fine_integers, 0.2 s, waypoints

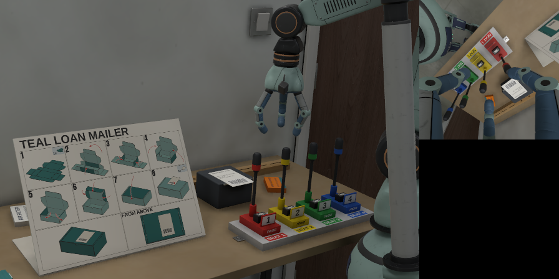R 248 48 283, 0 0 -100, 99 -13 0, 70, tips 0 -43 147, 37 21 147, -37 21 146. Base. Camera -335 1405 702, 47 -83 -30, -86 -51 5
24790,4769,28326,23596,20721,-87,6951,0,-4270,14669,3718,2128,14669,-3700,2136,14642,0,0,0

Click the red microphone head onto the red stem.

done
